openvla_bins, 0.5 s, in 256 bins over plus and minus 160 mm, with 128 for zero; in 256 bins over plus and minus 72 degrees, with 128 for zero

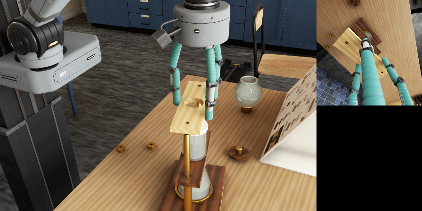R 86 -8 693, 5 85 52, 96 9 -25, 81. Camera 638, -6 -85 -52

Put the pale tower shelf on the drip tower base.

129 138 134 128 128 128 142
